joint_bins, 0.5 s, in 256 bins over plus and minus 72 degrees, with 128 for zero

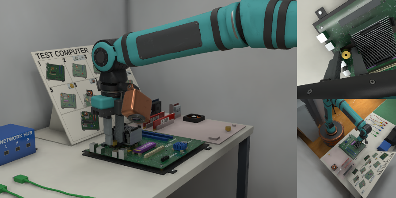R joints -26 13 91 0 76 -167, 709 321 46, 0 0 -100, 24 -97 0, 23. Camera -272 720 388, 87 -45 -22, -46 -89 -1

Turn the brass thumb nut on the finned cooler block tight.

128 128 128 128 128 128 0
